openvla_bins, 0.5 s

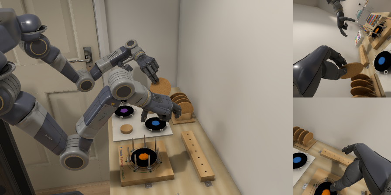R 46 67 848, 4 65 76, 98 -17 9, 96, tips 15 -12 123, 23 106 124, 6 107 125, -10 40 66, -21 39 59. L 40 -82 1144, 59 81 2, -4 1 100, 1, tips 15 -39 125, 24 -55 125, 6 -55 125, -10 -43 56, -22 -42 51. Base. Camera 704, -3 -86 -50

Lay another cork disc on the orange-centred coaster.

115 70 195 167 91 126 255 128 128 128 128 128 128 128 128 128 128 128 128 128 128 128 104 146 95 61 129 133 0 128 128 128 128 128 128 128 128 128 128 128 128 128 128 128 128 128 128
